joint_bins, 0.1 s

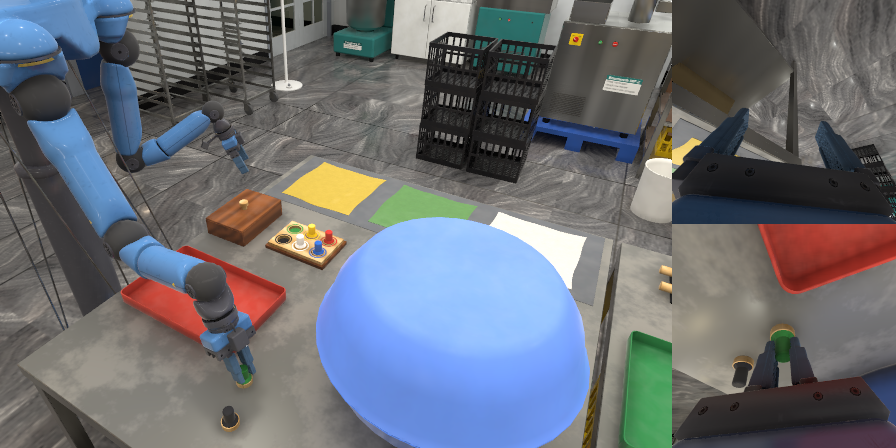R joints 39 31 76 0 -87 0, 553 -600 35, 26 -21 -94, 63 78 0, 20. L joints 24 -14 133 5 -98 -12, 387 331 34, 37 6 -93, -17 98 0, 94. Torso joints 675. Base. Camera 749 -1204 846, -1 82 -58, 100 1 1

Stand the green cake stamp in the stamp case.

128 129 132 128 123 128 0 128 128 128 128 128 128 255 128 128 128 128
